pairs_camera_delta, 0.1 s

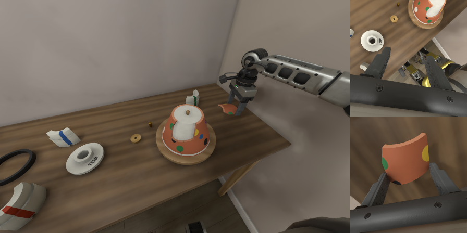R 269 -44 555, 0 72 69, -10 -69 72, 73. L -256 -44 85, 37 35 86, 84 27 -47, 63. Base. Head -10 44. Camera 429, 0 -72 -69

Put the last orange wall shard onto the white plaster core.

R: position x=-7 y=-10 z=-11 rotation rx=+1.8 ry=+0.8 rz=+3.5 grip=-4 | L: position x=+0 y=+0 z=+0 | base forward=+0 left=+0 turn_left=+0.0 | head pan=+0.0 tilt=-0.1
